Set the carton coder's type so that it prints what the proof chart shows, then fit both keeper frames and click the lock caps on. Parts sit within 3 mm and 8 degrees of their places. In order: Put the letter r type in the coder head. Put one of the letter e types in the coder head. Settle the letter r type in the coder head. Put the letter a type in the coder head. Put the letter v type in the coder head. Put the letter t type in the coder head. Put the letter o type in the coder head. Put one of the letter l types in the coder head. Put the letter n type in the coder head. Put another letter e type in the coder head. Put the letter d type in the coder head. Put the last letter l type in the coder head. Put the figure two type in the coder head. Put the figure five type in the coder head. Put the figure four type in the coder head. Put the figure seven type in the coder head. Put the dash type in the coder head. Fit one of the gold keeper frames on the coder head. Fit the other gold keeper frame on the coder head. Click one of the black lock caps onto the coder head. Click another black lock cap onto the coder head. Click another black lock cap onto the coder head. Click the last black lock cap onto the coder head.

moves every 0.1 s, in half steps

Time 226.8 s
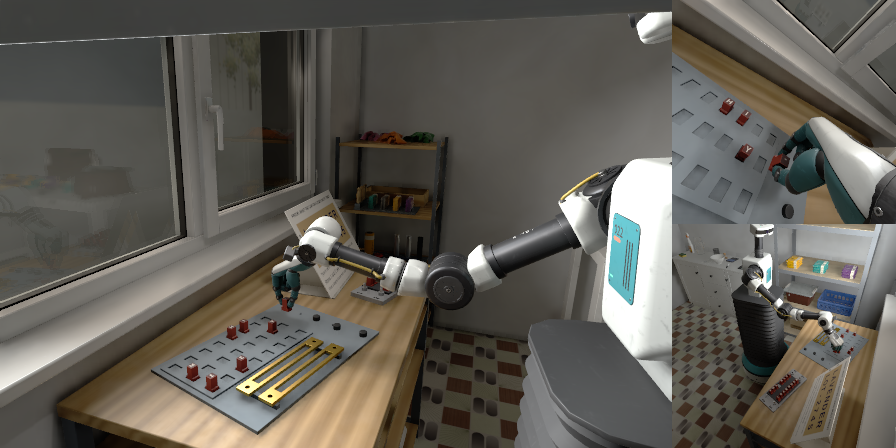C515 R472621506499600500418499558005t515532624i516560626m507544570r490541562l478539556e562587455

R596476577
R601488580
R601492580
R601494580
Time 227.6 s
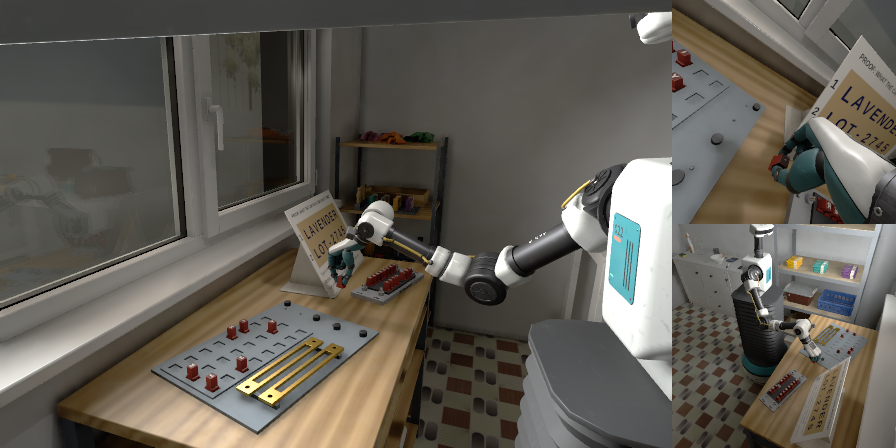C515 R508618537500600500419500558005t516532624i516560625m507544570r490541562l478539556e593595481

R601492580
R601492582
R601492580
R601492580500502500500t499504499
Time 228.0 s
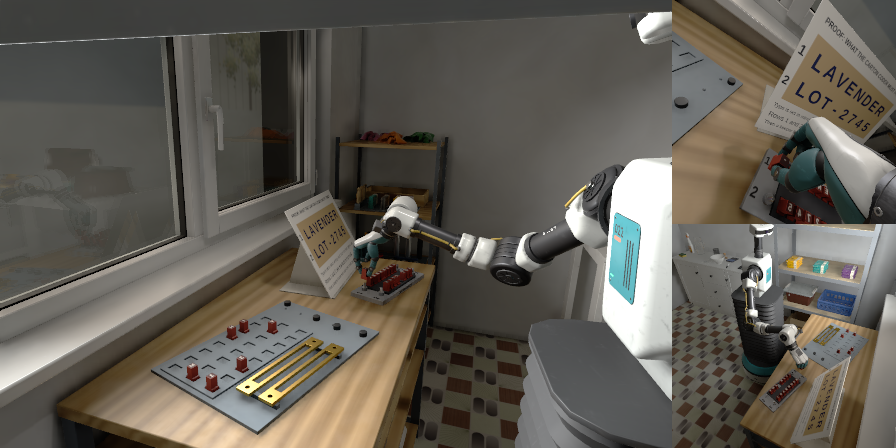C515 R527618552500600500419500559005t517532625i516560625m507544570r490541562l478539556e613588495

R600492578
R601492580
R598492579
R587496568
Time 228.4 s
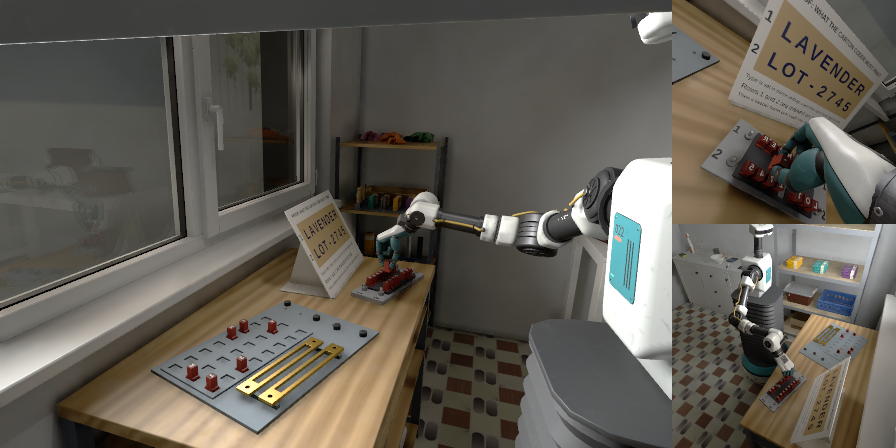C515 R545617567500600500419500559005t515532624i516560625m507544570r490541562l478539556e630573504

R569502555
R545510534
R522518515
R508518501
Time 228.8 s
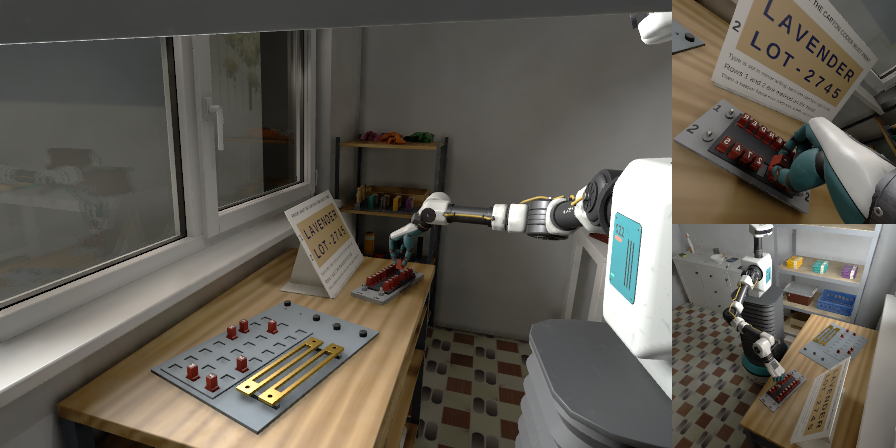C515 R555619575500600500419500559005t515532624i516560625m507544570r490541562l478539556e634566506

R503516495
R501506496
hold
hold
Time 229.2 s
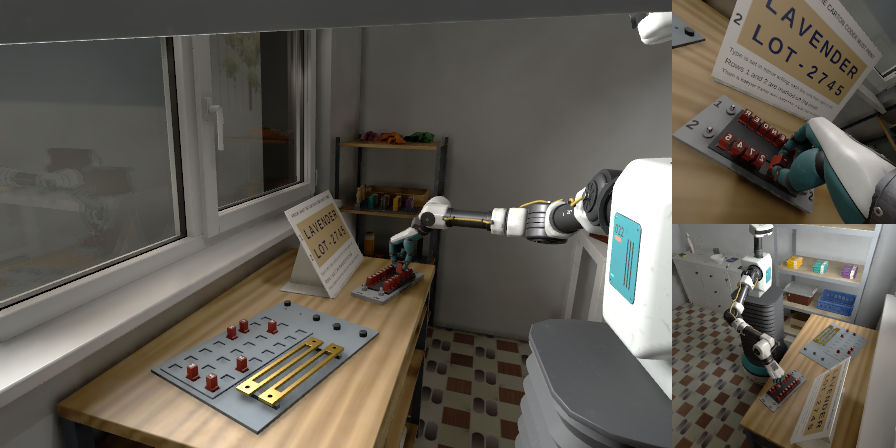C515 R555622575500600500420500559005t515532624i516560625m507544570r490541562l478539556e634568505

hold
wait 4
R501512494
R501528494502500502500
R501536494
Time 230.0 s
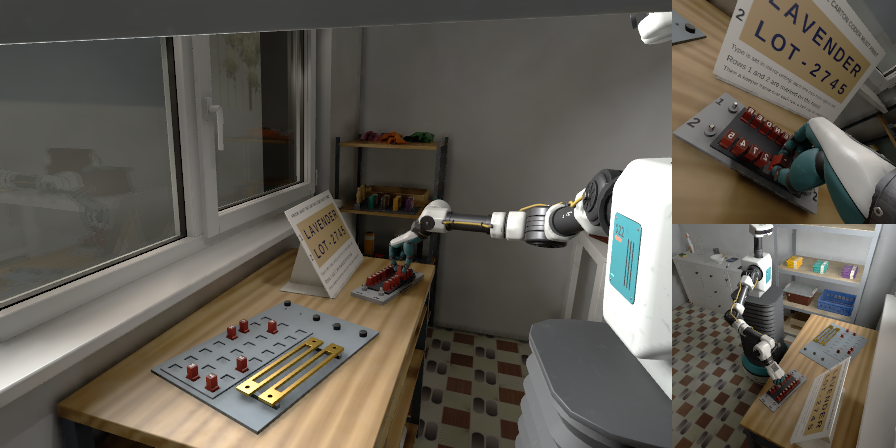C515 R555626575500600501419499559005t515532624i516560625m507544570r490541562l478539556e633570505

R504530497
R502522498
R502514498
R501510496
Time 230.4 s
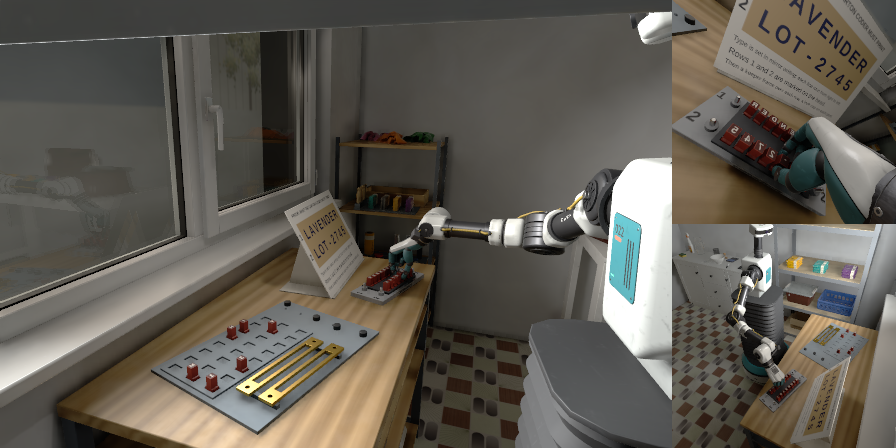C515 R555631575500600501419499559005t515532624i516560625m507544570r490541562l478539556e632574503

R504506497
R502502498
R500500498
hold
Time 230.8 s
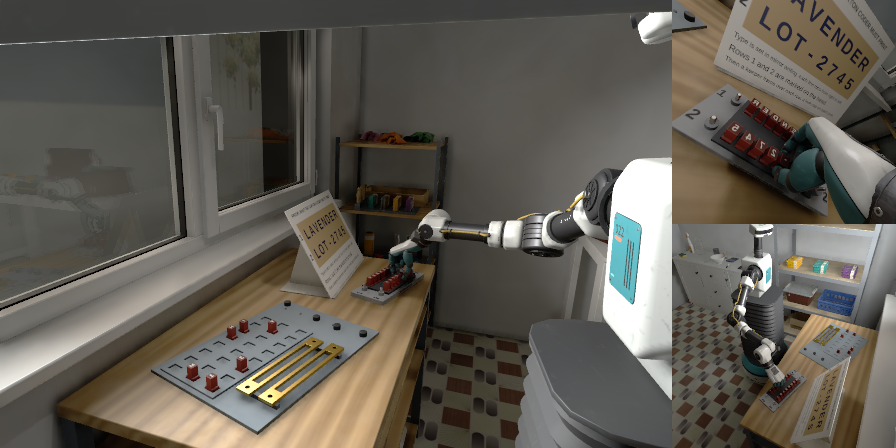C515 R555632575499600501419499559005t515532624i516560625m507544570r490541562l478539556e631575503

R501496496
hold
hold
Rt502504499
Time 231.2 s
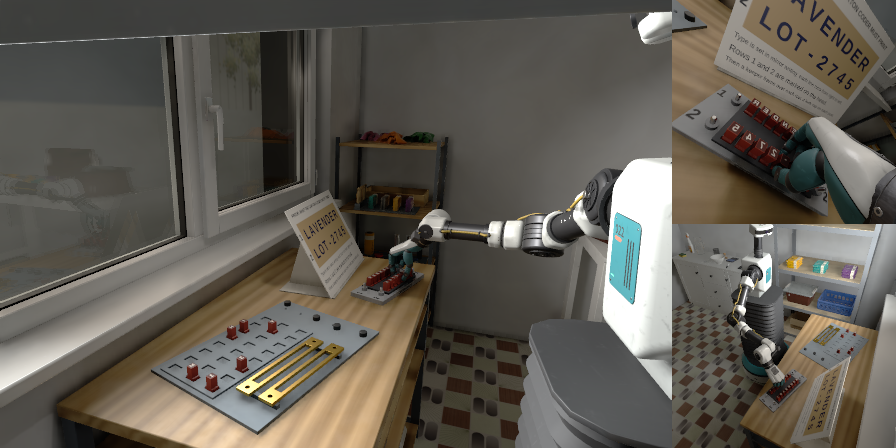C515 R555632575500600501420499559005t515532624i516560625m507544570r490541562l478539556e631575503

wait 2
Rt500502500i500499500
Rt499500500i500499500
R502494498t500498500i500502500
R502492498t500496500i500504500
R502484498t500489500i500512500m500500501r500500501l500500501
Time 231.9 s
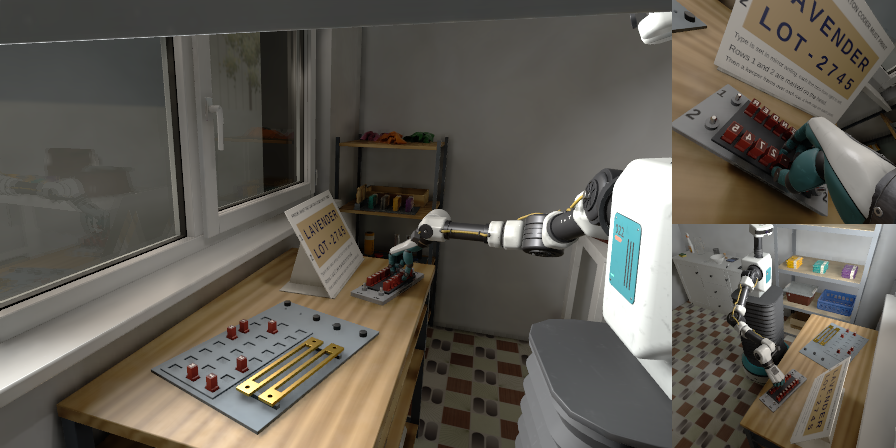C515 R555632575500600501420499559007t516530625i516562626m507544570r490541562l478539556e631575503

R501474496i499512500m500500502r500500502l500500502
R501460496i499508500r500499503
R501452496t500498500m500500502r500499503l501500502
R501456496m500500502r500500502
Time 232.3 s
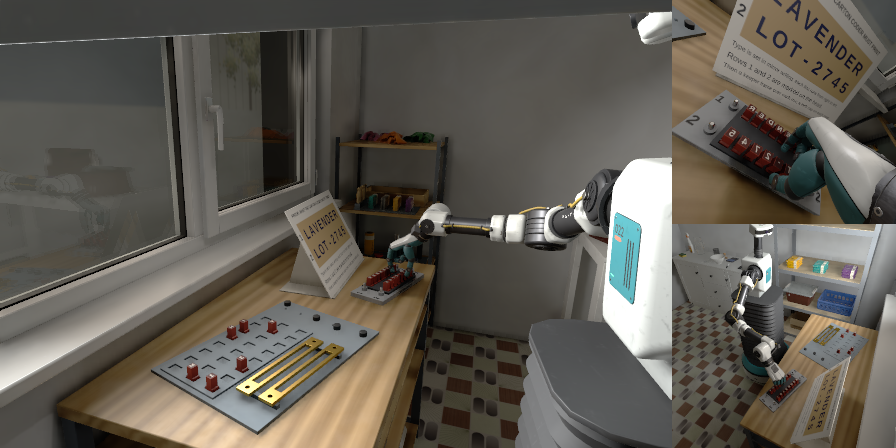C515 R555626575499600501420499559022t515521625i515573626m507544572r490540564l478539558e633571504

R503464495l501500501
R503478495m500500502r500500501l500500501
R502488498
hold
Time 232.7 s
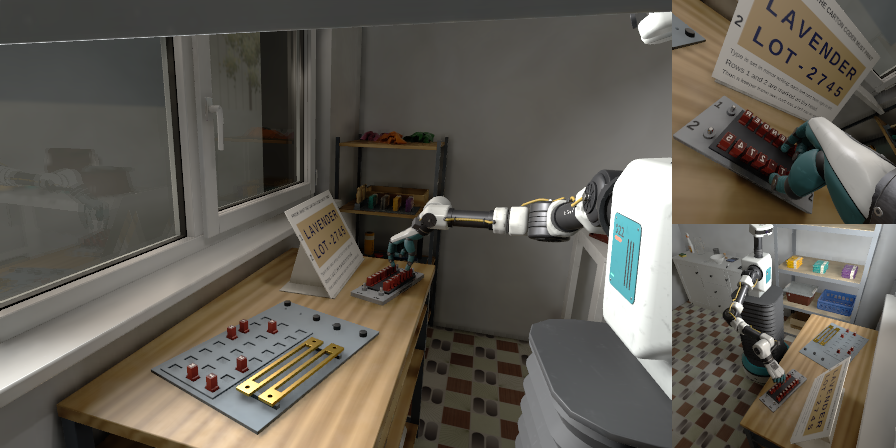C515 R555622575500600501420499559022t515521625i515573626m507543574r490540566l479539559e635567506

hold
hold
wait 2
R504494497
hold
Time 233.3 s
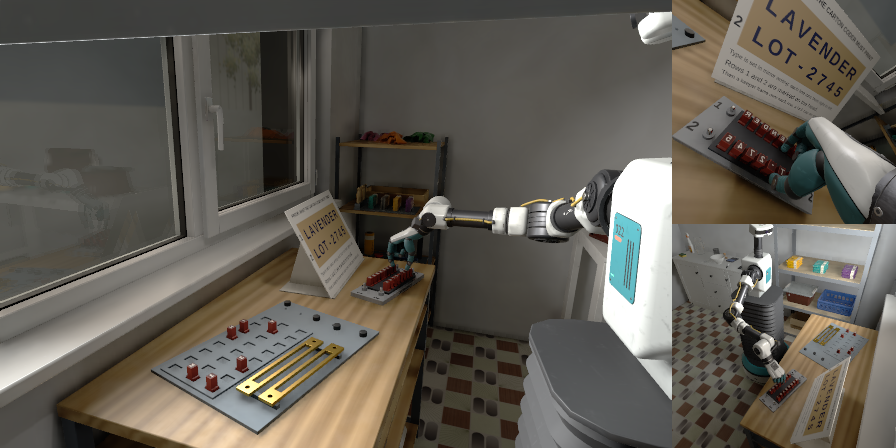C515 R555622575500600501420499559022t515521625i515573626m507543574r490540566l478539559e634568506

hold
R503496495
hold
hold
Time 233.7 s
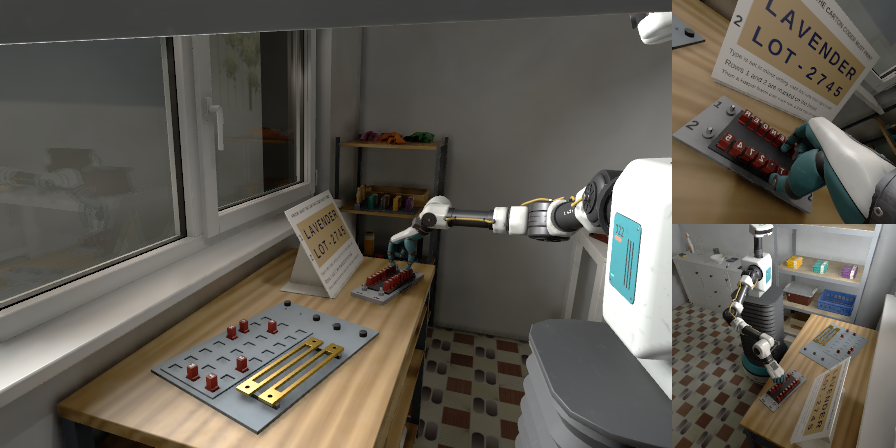C515 R555622575500600501419499559022t515521625i515573626m507543574r490540566l478539559e635567506

Rt500499500i500502500m499500501
Rt500492501i501510501m499501509
Rt499481501i503521501m498514535
Rt500473499i507527499m498537547
Rt500474498i504521498m499557540
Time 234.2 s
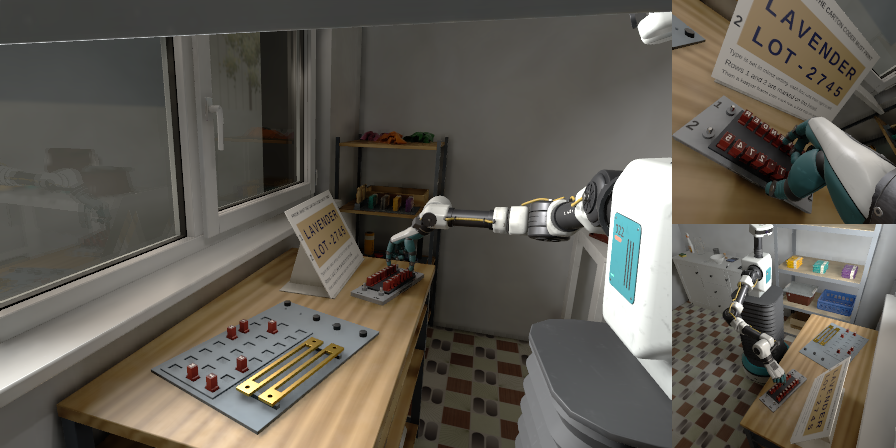C515 R555622575500600501419499559054t515504626i518593627m505554607r490540566l478539559e635567506

Ri506513497m502545518
Rm502530503
Rm502513499
hold
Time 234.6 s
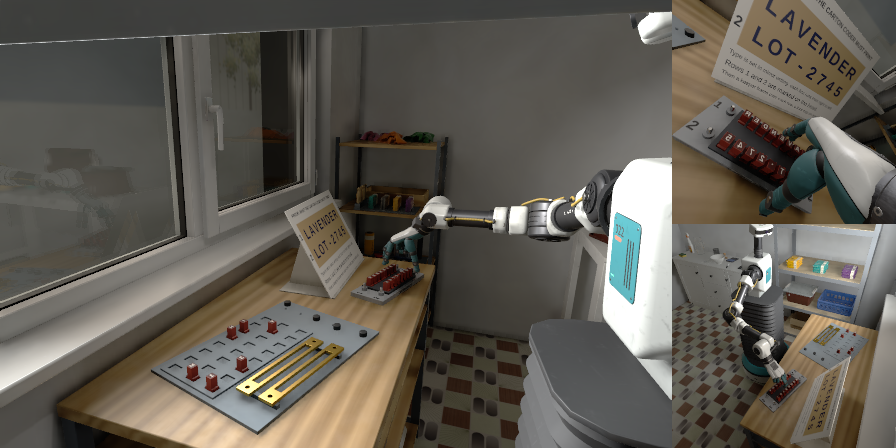C515 R555622575500600501419499559096t515488623i523602626m506604626r490540566l478539559e635567506

hold
hold
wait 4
R494496487t500512502i500496500m500493500
R482496472t500517502i500491500m500488500
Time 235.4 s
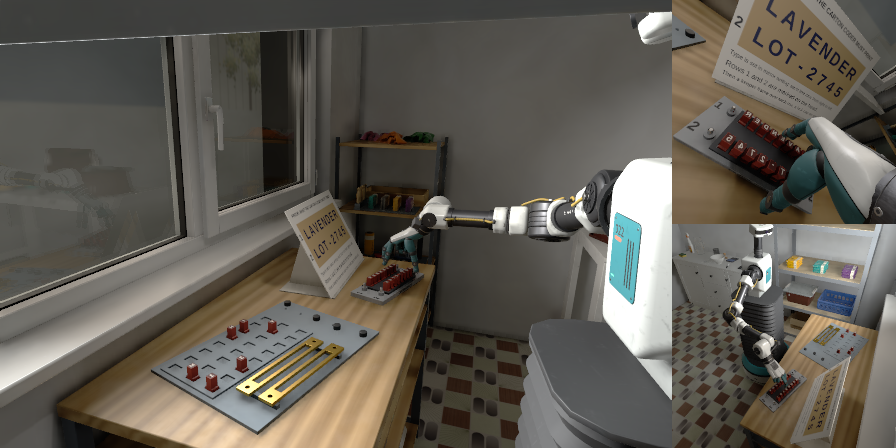C515 R554622574499600501420499559092t515494624i523598627m507603625r490540566l478539559e635567506

R466496450t500515501m500488500
R452496432t500510499m500488500
R437496414500502500500t500509499i500494498m500488500
R427496400t500513500i500491500m500488500
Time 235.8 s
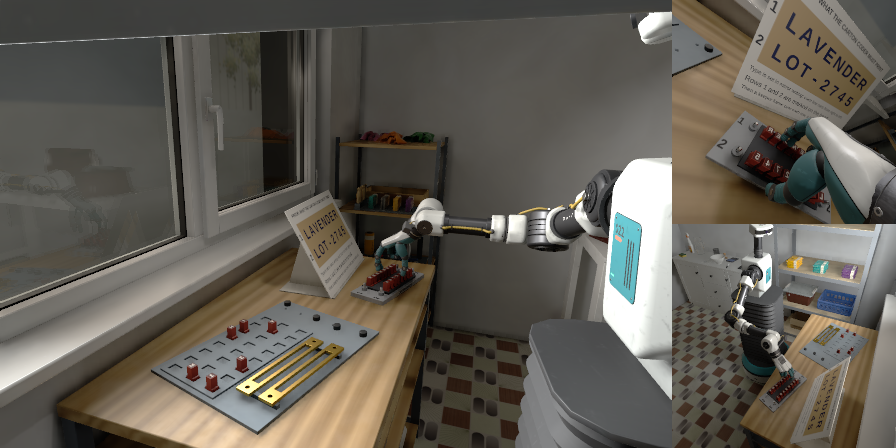C515 R545622561500600501420499560064t515509624i523589625m506587625r490540566l478539559e634572504

R422494394500504500500t500507500i500489500m500488500
R420496392t500504500i500489500m500495500
R420498394500504500500t500502500i500496500m500495500
R420498394498504500500t500503500i500495500m500497500
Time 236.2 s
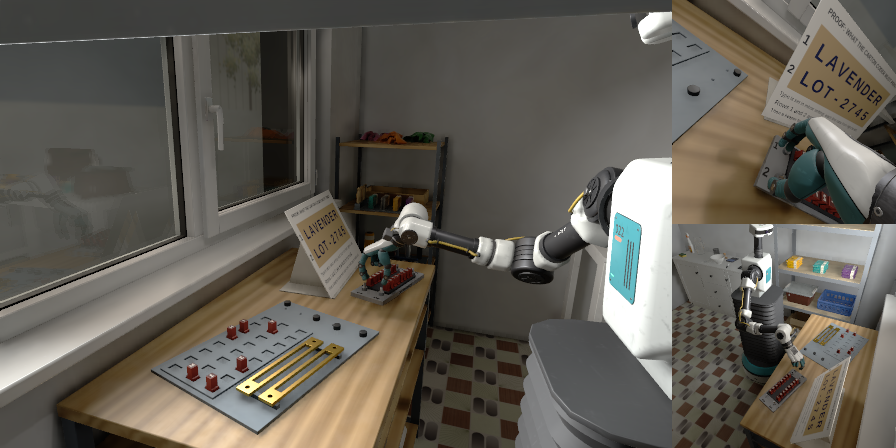C515 R530622542499600501421499562048t515516624i523578626m506578625r490540566l478539559e623589495

R420496392498504498500t500501500i500499500m500499500
R420496392500504498500t500502500i500497500m500498500r500500498l501500498
R420496392r499500500l501500500
R420498392500504500500t500503500i500498500m500498500r500500498l500500499
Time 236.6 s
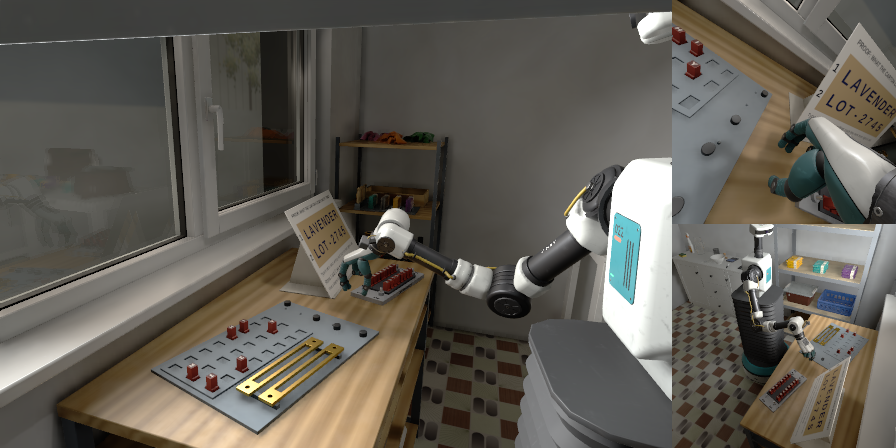C515 R514621523500600500423500564043t515518624i523576626m506576625r490540565l479539559e603602478

R420496394t500501500i501500500r500500501l500500501
R422496394500504500500
R422496392500504500500t500499500
R422496392500504500500
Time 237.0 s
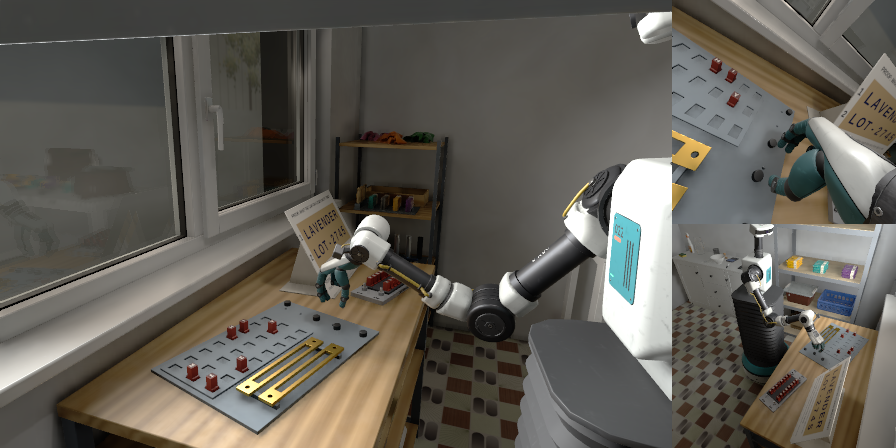C515 R499621503500600500425500566042t515518624i524576626m506575625r490540566l479539559e585606458

R420496394500504500500
R420496394m500501500
R422498396500502500500
R427498400500502500500
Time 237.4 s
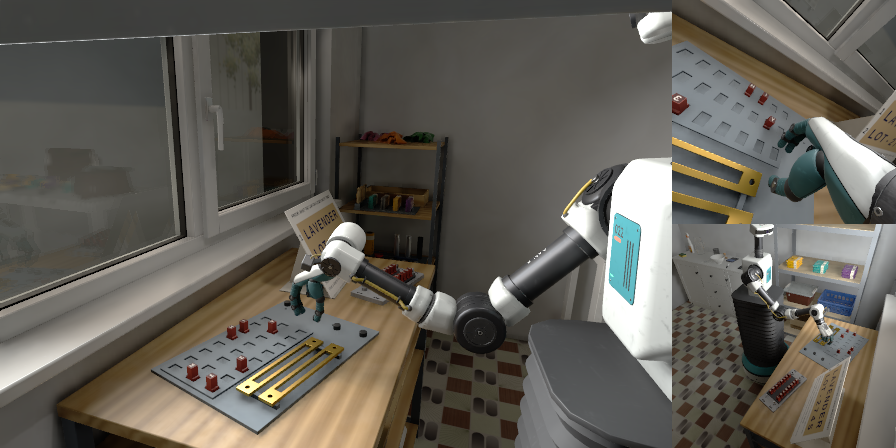C515 R484621484501600500426501567043t515518624i524576626m506576625r490540566l479539559e571602440

R437496414
R450496433
R467496454
R479496469
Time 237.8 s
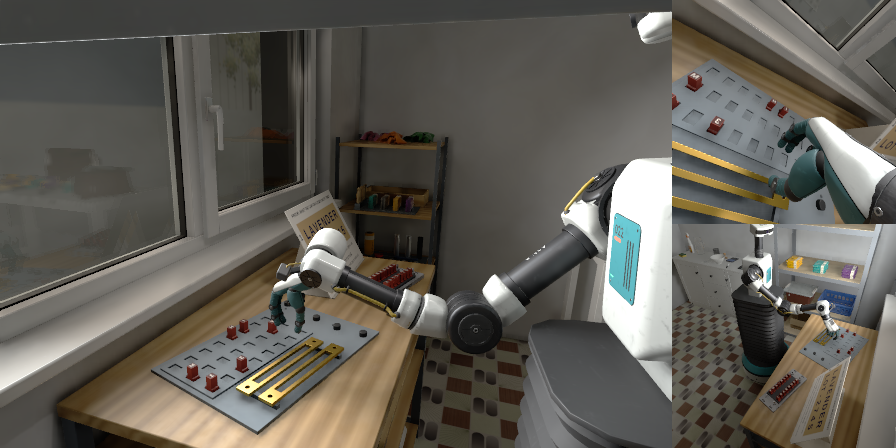C515 R475621472501600500426501568043t515518624i524576626m506576625r490540566l479539559e565597430

R489496483
hold
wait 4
R502498500
hold
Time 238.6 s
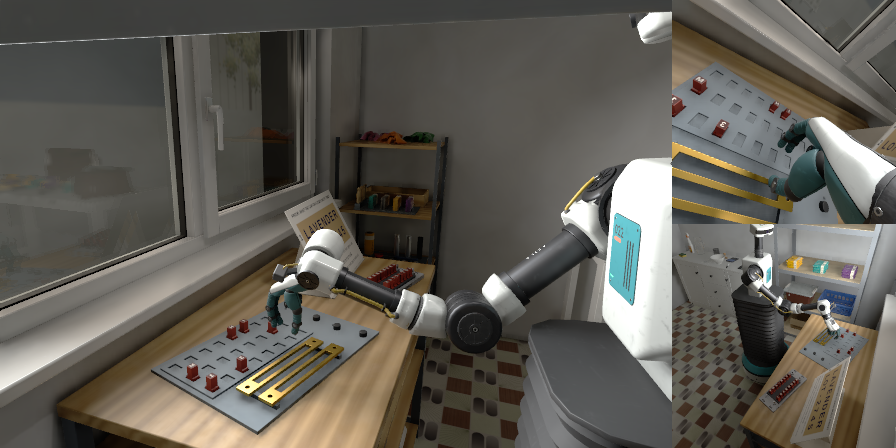C515 R474621471500600500426500568043t515518624i524576626m506576625r490540566l479539559e564596429

hold
hold
B499500501
B490499508
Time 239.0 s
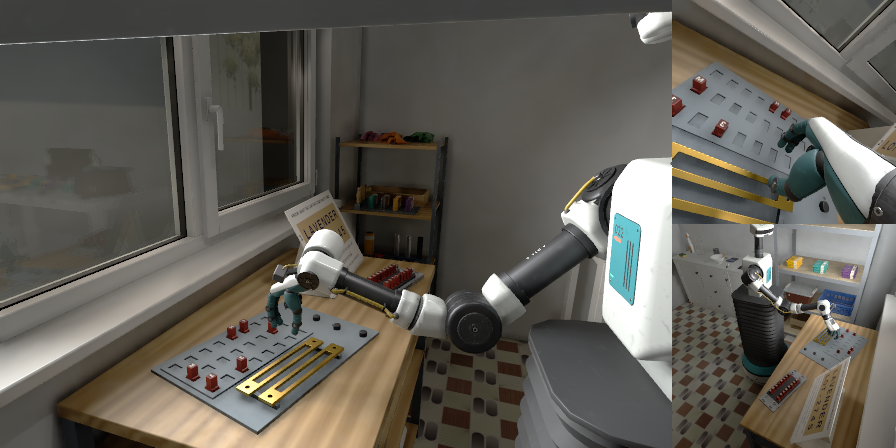C515 R474622471500600500426501568043t515518624i524576626m506576625r490540566l479539559e564596429

B475497521
B460495534
B452494540
B454495537
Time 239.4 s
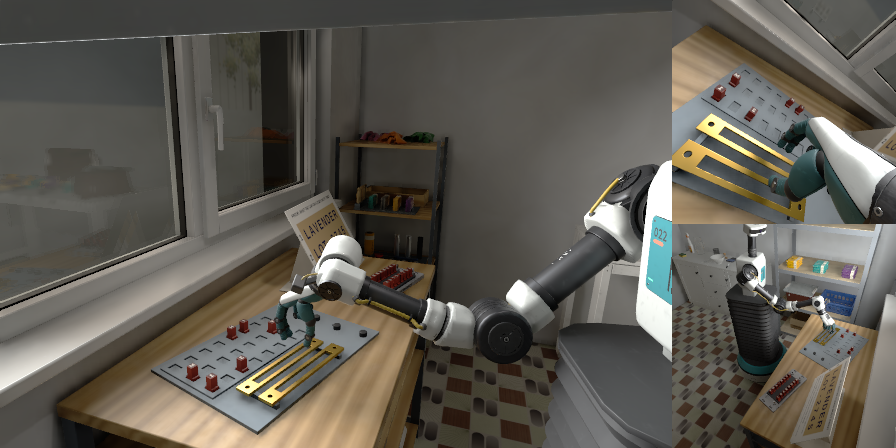C515 R483621455500600500420500560043t515518624i524576626m506576625r490540566l479539559e574597423

B466496528
B484498514
hold
hold
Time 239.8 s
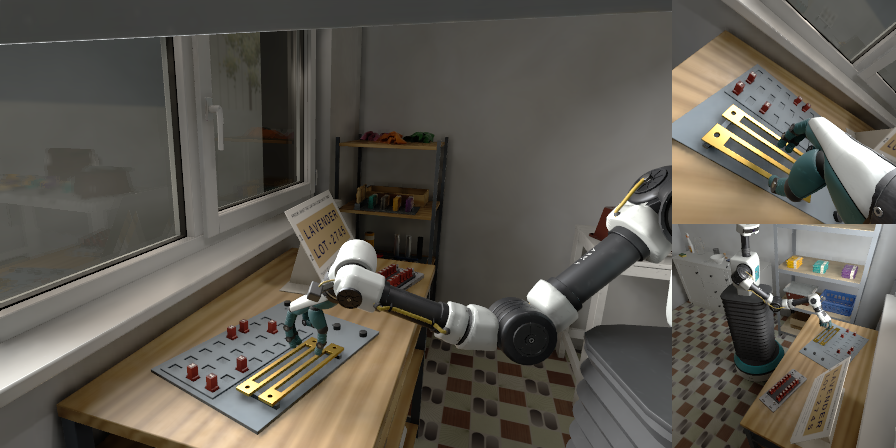C515 R486622449500600500418501557043t515518624i524576626m506576625r490540566l479539559e581596420

hold
hold
hold
hold
